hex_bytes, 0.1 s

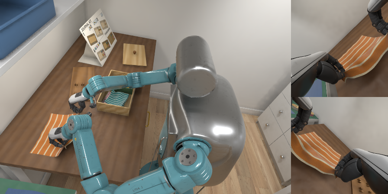R -243 767 626, 0 100 0, -99 0 10, 0, tips 15 43 122, 20 55 124, 4 52 123. L -263 768 433, 1 100 0, 99 -1 -10, 0, tips 17 -45 122, 24 -54 125, 4 -52 123. Base. Camera 853, 10 70 71, 99 -14 0

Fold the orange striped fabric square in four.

7FD8017E2800800800FFF8008008008008008008008008008008017E5800800800FFF800800800800800800800800800800800800
